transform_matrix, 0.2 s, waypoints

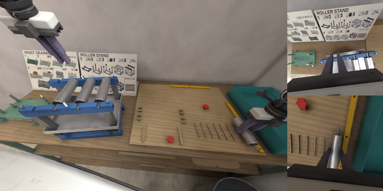R 509 -434 40, 0 0 -100, 19 -98 0, 39. L 446 463 346, 26 15 -96, 31 -95 -7, 16. Base. Head 15 45. Camera 149 21 533, 68 19 -71, 27 -96 0
right matrix: 0.982 0.186 -0.001 0.509 0.186 -0.982 -0.004 -0.434 -0.002 0.004 -1.000 0.040; gripper: 0.039
left matrix: 0.917 0.305 0.256 0.446 0.274 -0.950 0.149 0.463 0.289 -0.066 -0.955 0.346; gripper: 0.016
base: 0.000 0.000 0.000
head: 0.270 0.790

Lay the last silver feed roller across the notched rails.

right matrix: 0.982 0.187 -0.001 0.510 0.187 -0.982 -0.003 -0.433 -0.001 0.003 -1.000 0.073; gripper: 0.000
left matrix: 0.917 0.305 0.257 0.445 0.275 -0.950 0.148 0.464 0.289 -0.065 -0.955 0.346
